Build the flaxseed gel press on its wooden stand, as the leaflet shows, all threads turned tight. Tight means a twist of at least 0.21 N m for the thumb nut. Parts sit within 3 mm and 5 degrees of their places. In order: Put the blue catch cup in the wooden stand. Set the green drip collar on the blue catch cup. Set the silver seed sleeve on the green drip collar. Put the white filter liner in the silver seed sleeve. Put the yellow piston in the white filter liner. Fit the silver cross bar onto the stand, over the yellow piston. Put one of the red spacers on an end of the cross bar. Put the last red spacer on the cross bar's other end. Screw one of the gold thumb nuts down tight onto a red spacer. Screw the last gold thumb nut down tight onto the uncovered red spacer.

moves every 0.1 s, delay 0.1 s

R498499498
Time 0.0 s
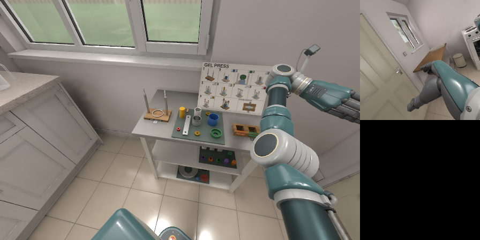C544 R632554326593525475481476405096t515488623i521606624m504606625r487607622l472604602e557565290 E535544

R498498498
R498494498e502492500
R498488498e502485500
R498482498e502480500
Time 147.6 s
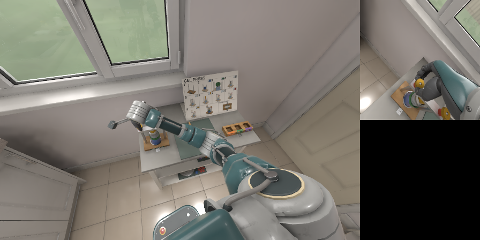C551 R444634349500600498465502594019t511530624i525560624m507568626r490542557l479541552e529616310 E474551

Rt510527489i497491496m498483493r500501499
Rt503510497i499498499m499494498r500500501l500499500
Rt493497500i501503501m500501500r501499501
Rt493497500i501503501
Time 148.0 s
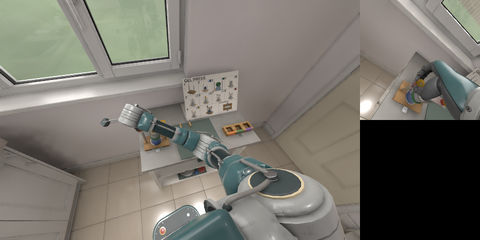C551 R444634349500600498472502596019t517531624i525560624m507569626r490542557l478541551e527616309 E474551

Rt494497500i500503500m500501500
Rt496499500i500502500m500502500
Rt499495500i499504500m500506500r500500501l501500501
Rt502493500i499507500m500505500r499499502l500500503
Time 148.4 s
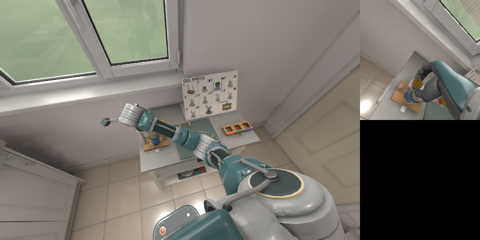C551 R445634349500600498473502596029t511525624i526566625m507572626r491541557l478540552e527616309 E474551

R500500498500500499500t503494500i498507500m499501500r499499506l500499503
Rt503498500i499504500l500499506
hold
Rr500500502
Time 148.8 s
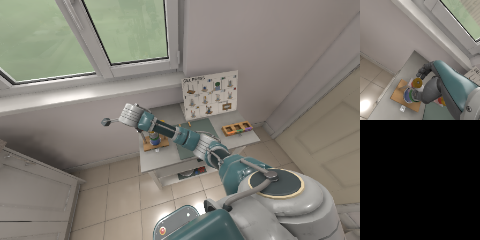C551 R445635349501600498473502596037t514520624i524573625m506573626r490540563l478539558e526616309 E474551

Rr500500502l501500502
Rr500500502
Rr500500502
R499498498
R500489498
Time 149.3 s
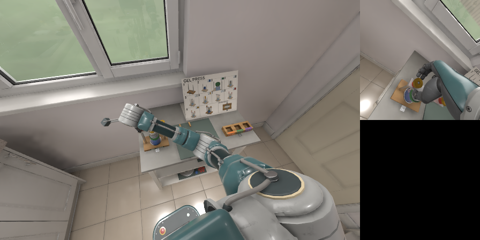C551 R445634349501600498473502596037t514521624i524573625m506573626r490540566l479539560e526616309 E474551

R503478497t501497500i500503500m500503499
R513470492t501491500i500509500m500509499
R524467487t500486500i500514500m500514499
R532467483t500483500i500517500m500517500
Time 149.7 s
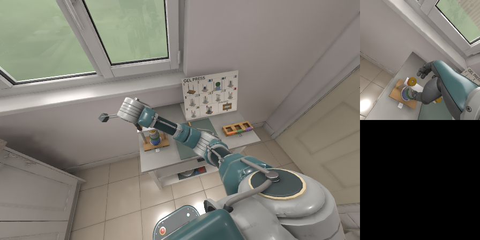C551 R451623346501600498473502596053t515513624i524581625m506581625r490540566l479539560e528614311 E474551

R534470482t500482500i500517500m500517500
R530475484t500487500i500512500m500512500
R523480487e519487513
R514487491e519482517
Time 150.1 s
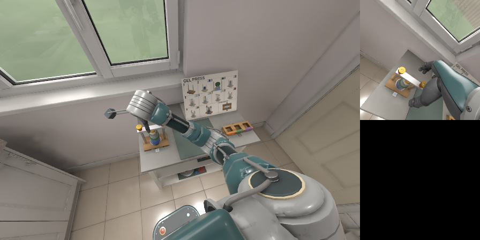C551 R463611340500600498473502596089t515495624i524599625m506598625r490540566l479539560e536611314 E474551

R508493495e514485513
R503497497e507492507
hold
hold
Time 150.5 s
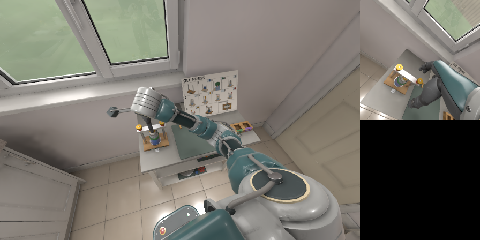C551 R465609339501600498473502596090t515494624i524599625m506599625r490540566l479539560e539607318 E474551

hold
hold
hold
hold
